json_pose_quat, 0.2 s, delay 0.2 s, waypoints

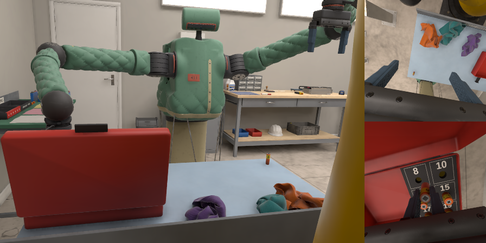R 788 -621 150, -1 1 -100, 0 -100 -1, 20. L 806 234 554, 0 0 -100, 0 -100 0, 110. Base. Camera 1623 -450 504, -95 23 -22, 22 97 4
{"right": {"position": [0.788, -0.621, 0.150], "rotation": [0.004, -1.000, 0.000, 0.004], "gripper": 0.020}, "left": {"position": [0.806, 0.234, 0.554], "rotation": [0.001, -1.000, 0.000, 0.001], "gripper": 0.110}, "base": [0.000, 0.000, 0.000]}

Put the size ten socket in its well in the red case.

{"right": {"position": [0.794, -0.674, 0.122], "rotation": [-0.001, -1.000, 0.004, 0.001], "gripper": 0.000}, "left": {"position": [0.805, 0.234, 0.552]}, "base": [0.000, 0.000, -0.001]}
